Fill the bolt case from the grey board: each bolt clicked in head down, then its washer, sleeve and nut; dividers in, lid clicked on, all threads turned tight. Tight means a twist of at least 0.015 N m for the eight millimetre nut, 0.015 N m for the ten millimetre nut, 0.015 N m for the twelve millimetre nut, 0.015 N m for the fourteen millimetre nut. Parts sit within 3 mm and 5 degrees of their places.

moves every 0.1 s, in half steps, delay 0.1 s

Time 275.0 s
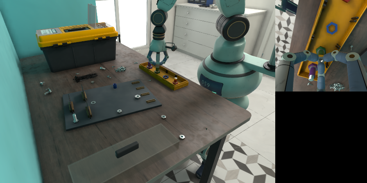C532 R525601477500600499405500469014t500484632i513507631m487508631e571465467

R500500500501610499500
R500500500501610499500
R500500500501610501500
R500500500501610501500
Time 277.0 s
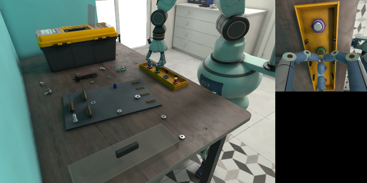C532 R525601477501600499600499495014t500485631i513508632m487507631e570465467

R500500500500498500500i499500500m501499500
R500500500500496500500t500499500i501500500m499500500
R500502500500494500500t500497500i503501500m497501500
R500502500500488500500t500496500i503502500m497502500
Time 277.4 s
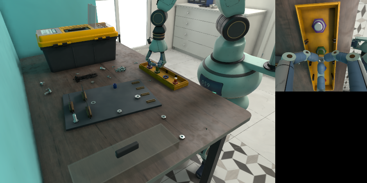C532 R525601477501600499600499498017t500483632i514509632m486508631e570465467

R500500500500452500500
R500500500500412500500i502501500
R499500499499394501500m499501500
R499500499497388500500t500499501m499501501
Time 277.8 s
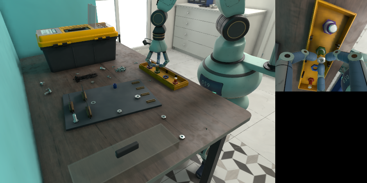C532 R525601477501600500591499541023t500480632i517510632m483509632e570465467

R500500500499390499500m499501501
R501500501500390500500i501500501
R500500500499390501500
R500500500497390500500
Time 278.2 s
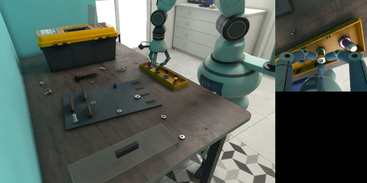C532 R525601477501600500520500598025t500479633i518510633m483510633e570465467

R500500500497390500500m499500500
R500500500499390501500
R500500500499390501500
R500500500500390500500
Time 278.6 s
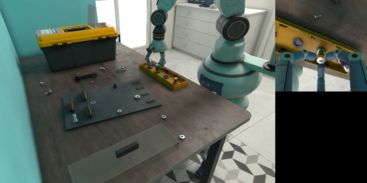C532 R525601477500600499451501587026t500479633i518510633m482510633e570465467

R500500500500390500500
R500500500499390499500
R500500500497390500500
R500500500499390501500
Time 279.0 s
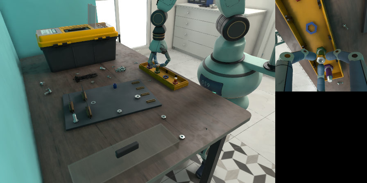C532 R525601477501600500402501522026t500479633i518510633m482510633e570465467

R500500500500390500500
R500500500500390500500
R500500500497390500500
R500500500497390500500
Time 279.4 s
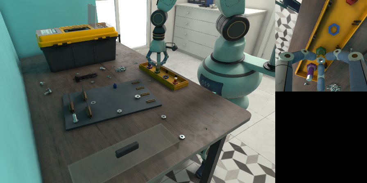C532 R525601477501600499424500435026t500479633i518510633m482510633e570465467

R500500500500390500500
R500500500500388500500
R500500500499390501500
R500500500499390501500
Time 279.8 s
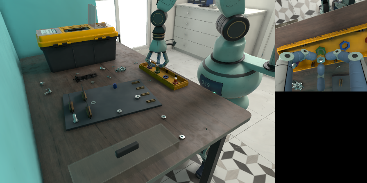C532 R525601477501600499497499400026t500479633i518510633m482510633e570465467

R500500500500390500500
R500500500500390500500
R500500500497390500500
R500500500497398500500
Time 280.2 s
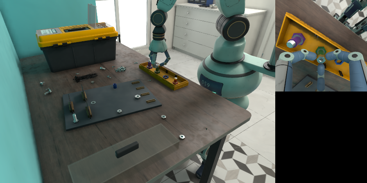C532 R525601477501600499572499431026t500479633i518510633m482510633e570465467

R500500500500436500500
hold
hold
hold
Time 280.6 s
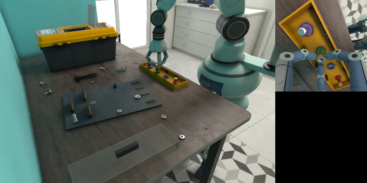C532 R525601477501600500588499453026t500479633i518510633m482510633e570465467

R500500500500502500500t500505500i495497500m504498500
R500500500500504500500
R500500500500504500500t500505500i495497499m504498500
R500500500500512500500t500499500i500500499m505498500
R500502500500550500500t500500499i498499499m501500500
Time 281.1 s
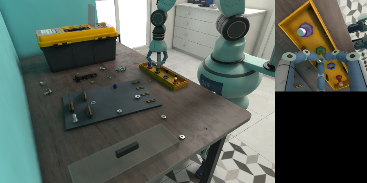C532 R525601477501600500587499451018t500483633i515508634m485508633e570465467

R500502500501588501500t500502498i495498497m503499498
R499500501503606500500t500505498i492496496m505497496
R500500500501608499500t500505497i491495495m507496495
R500500500500610500500i493495495
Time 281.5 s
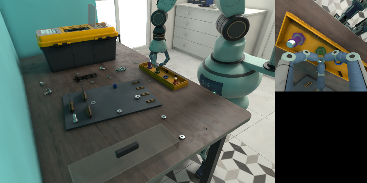C532 R525601477501600500548500413016t500483632i514508633m486508632e570465467

R500500500500610500500
R499500501501610499500
R499498501501610499500
R500498500503612500500
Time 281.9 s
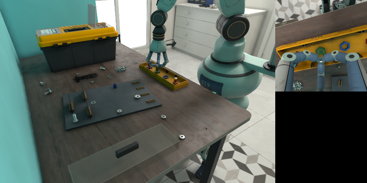C532 R525601477501600499459500409015t500484632i513508632m487508632e570465467

R500500500503612500500
R500500500500610500500
R500498500500610500500
R500498500501610499500
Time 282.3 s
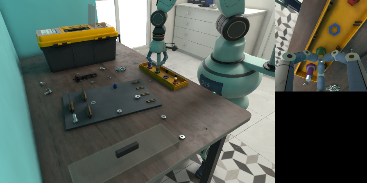C532 R525601477501600500409501460015t500484632i513508632m486507632e570465467

R500500500501610499500
R500500500501610501500
R500498500501610501500
R500498500501610499500
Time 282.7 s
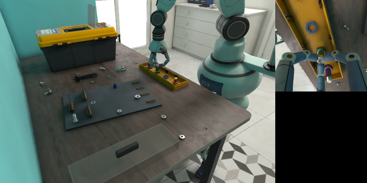C532 R525601477501600500413501549015t500484632i513508632m486507632e570465467

R500500500501610499500
R500500500503610500500
R501498499501612501500
R501498499500610500500
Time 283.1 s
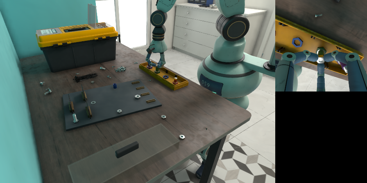C532 R525601477501600500477500597015t500484632i513508632m486507632e570465467

R500500500501610499500
R500500500503610500500
R500498500503610500500
R499498499500610500500
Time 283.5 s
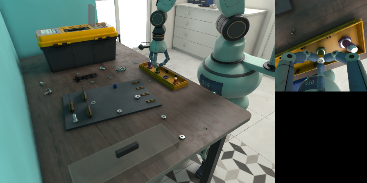C532 R525601477501600500557500582015t500484632i513508632m486507632e570465467

R499500499500610500500
R500500500503612500500
R499498499503604500500
R499498499501564499500
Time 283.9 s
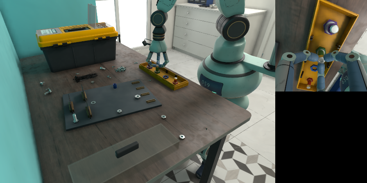C532 R525601477501600499597499524015t500484631i513508632m486507632e570465467

R500498500500522500500i494494495m506498496
R500500500500504500500
Rt500503498i495495496m505498497
Rt500502499i497497498m503499498
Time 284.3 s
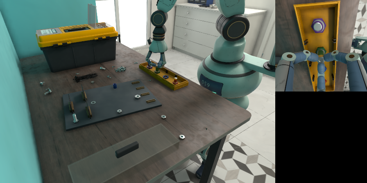C532 R525601477501600499600499495015t500484632i513508632m487508632e570465467

R497498500500498500500t500501500i499499500m501500500
R497498500500496500500t500499500i501501500m499500500
R500500500500494500500t500497500i502501500m497501500
R500500500500488500500t500496499i503502499m497501499
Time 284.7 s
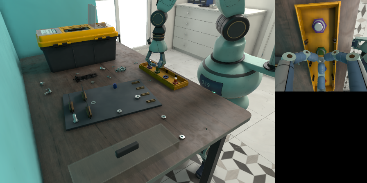C532 R525601477501600499600499497017t500484632i514508633m486509633e570465467

R500500500500452500500t500497500
R500500500500412500500i503501500m498501500
R500500500497394500500t500499501
R500500500497390500500
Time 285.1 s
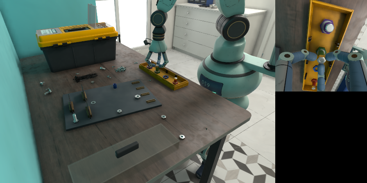C532 R525601477501600500595499532024t500480632i517510632m483510632e570465467

R500500500499392501500
R500500500499390501500
R500500500500390500500
R500500500500388500500
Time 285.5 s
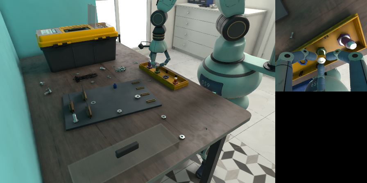C532 R525601477500600499541500591025t500479632i518510633m483510632e570465467

R500500500497390500500
R500500500497390500500
R500500500500390500500
R500500500500390500500
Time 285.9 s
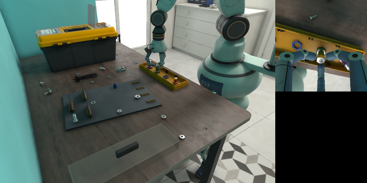C532 R525601477501600499451501587025t500479632i518510633m483510632e570465467

R500500500497390500500
R500500500497390500500
R500500500499390501500
R500500500500390500500
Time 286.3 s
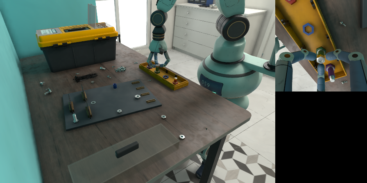C532 R525601477501600499403501522025t500479632i518510633m483510632e570465467

R500500500500390500500
R500500500499390501500
R500500500497392500500
R500500500500390500500
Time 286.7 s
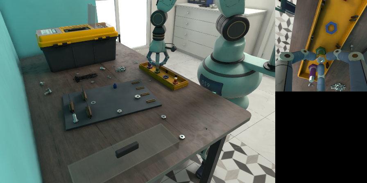C532 R525601477500600499412500452025t500479632i518510633m483510632e570465467

R500500500500390500500
R500500500500390500500
R500500500497390500500
R500500500497390500500
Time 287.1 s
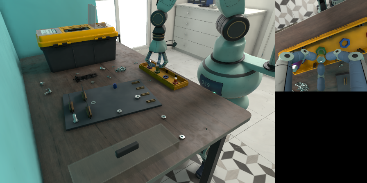C532 R525601477501600500485500401025t500479632i518510633m483510632e570465467

R500500500499388501500
R500500500500388500500
R500500500500390500500
R500500500499398501500
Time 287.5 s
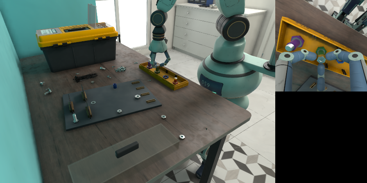C532 R525601477501600499555499417025t500479632i518510633m483510632e570465467

R501500501499436501500
R501500501500478500500
hold
hold
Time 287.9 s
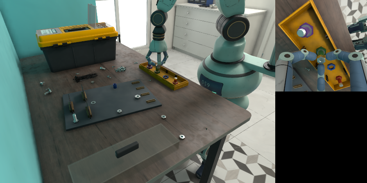C532 R525601477501600500588499453025t500479632i518510633m483510632e570465467

R500500500500502500500t500505500i496498500m504498500
R500500500500504500500
R500500500500504500500t500505500i495498500
R500500500500512500500t500499500i498499500m499500500
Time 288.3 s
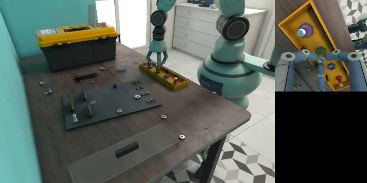C532 R525601477501600500587499452020t500483632i516509633m484509632e570465467

R500500500500550500500t500501499i497499498m502499498
R500502500500588500500t500503498i495497496m505497497
R499502499501606499500i495497496
R499500499501610499500t500503498i495497496m505497497
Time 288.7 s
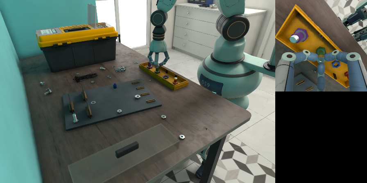C532 R525601477501600499565499424017t500484632i514508632m486508631e570465467

R500500500503610500500i494497496m505497497
R500500500503612500500t500503498
R500500500500610500500
R500500500500610500500
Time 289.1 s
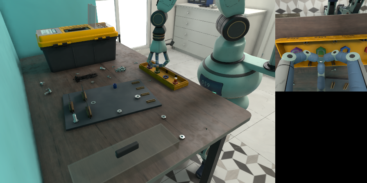C532 R525601477501600500477500403015t500484631i514507631m487508631e570465467

R500500500501610499500i495498497
R500500500501610499500
R500500500501610499500
R500500500500610500500
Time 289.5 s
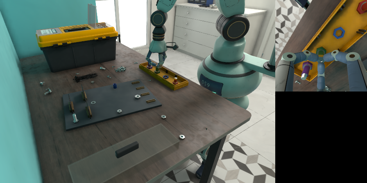C532 R525601477501600500413501451015t500484631i513507631m487508631e570465467

R500500500501610501500
R500500500503610500500
R500500500501610499500
R500500500500612500500
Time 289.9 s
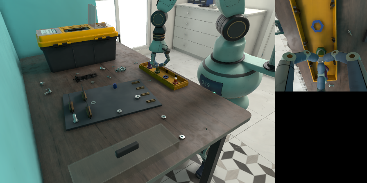C532 R525601477501600500402501520015t500484631i513507631m487508631e570465467

R500500500500612500500
R500500500501610499500
R500500500501608499500i495498498
R499500499501612501500
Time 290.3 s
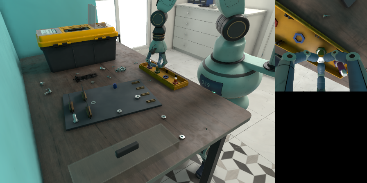C532 R525602477501600499449501586015t500484631i513507631m487508631e569465467

R500500500501612501500m505497497
R500500500501612499500
R499500499501608499500
R499500499501610499500
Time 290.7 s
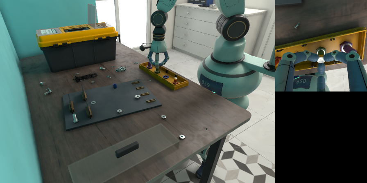C532 R525602477501600499530500595015t500484631i513507632m487508631e570465467

R500500500503610500500
R500500500503610500500i495498497
R500500500500610500500
R500500500500604500500
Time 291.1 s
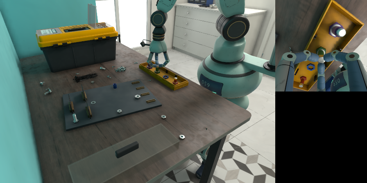C532 R525602477501600500594499533015t500485631i513507632m487508631e570465467

R499500499501564499500m505496496
R499500499501524499500
hold
hold
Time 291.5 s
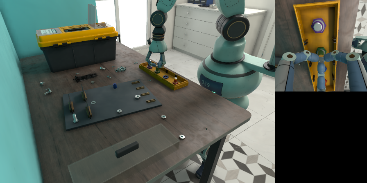C532 R525602477501600499600499494015t500485631i513507632m487508631e569465467

R500500500500496500500t500502499i496498498m504497498
R500500500500494500500t500501499i499499499m501499499
Rt500499500i501501500m499501500
R500502500500488500500t500497500i503502500m497502500
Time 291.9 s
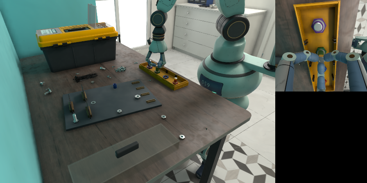C532 R525602477501600499600499496015t500484631i514508632m487508631e569465467

R500502500499450501500t500496500i503502500m497502500
R500500500499412501500
R500500500499394501500
R500500500499390501500t500499501m499501501
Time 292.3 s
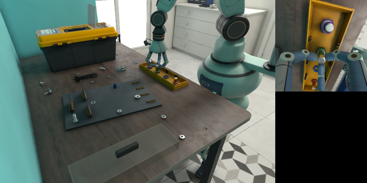C532 R525602477501600499591500541023t500481631i517510632m484510631e569465467

R500500500500390500500t500499501i501501500m499501501
R500500500500388500500
R500500500497388500500m499500501
R500500500497390500500
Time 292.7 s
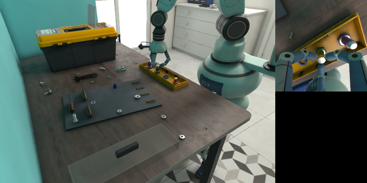C532 R525602477501600500531500595025t500480632i518510632m483510632e569465467

R499500501497390500500
R500500500499390501500
R500500500499390501500
R500500500500390500500
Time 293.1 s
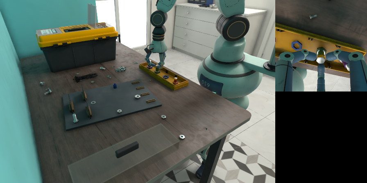C532 R525602477501600499451501587025t500479632i518510632m482510633e569465467

R500500500500388500500
R500500500499390499500i500500501
R500500500497390500500
R500500500497390500500
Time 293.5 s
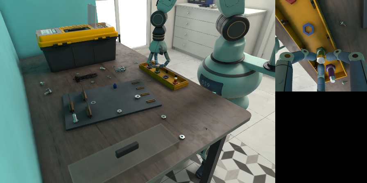C532 R525602477501600500405501532025t500479632i518510632m482510633e569465467

R500500500499390501500
R500500500499390501500
R500500500500390500500
R500500500500390500500
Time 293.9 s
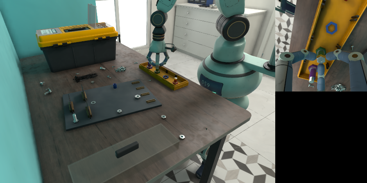C532 R525602477501600499418500443025t500479632i518511633m482510633e569465467

R500500500499390499500
R500500500497388500500
R500500500499390501500
R500500500499388501500
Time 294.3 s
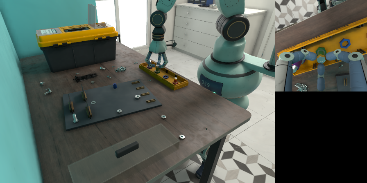C532 R525602477501600499486499401025t500479632i518511633m482510633e569465467

R500500500499388501500
R500500500500390500500
R500500500500390500500
R500500500497396500500
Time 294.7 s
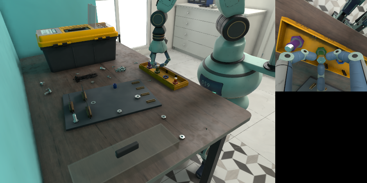C532 R525602477501600500556499417025t500479632i518511633m482510633e569465467

R500500500497434500500
hold
hold
hold
